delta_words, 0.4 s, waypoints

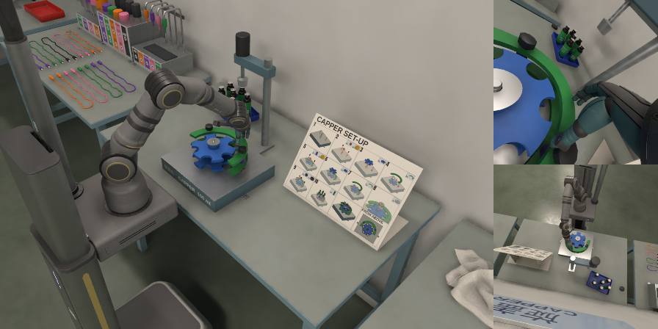R -7 934 1281, -1 100 0, 30 1 95, 70, tips 16 -7 103, 20 75 105, 5 75 105. Base. Camera 1082, 1 63 77, 100 -1 0

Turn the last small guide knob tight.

R right 23 near 28 tipaway 1 open 3t486498496i500500500m500500500 B500500500
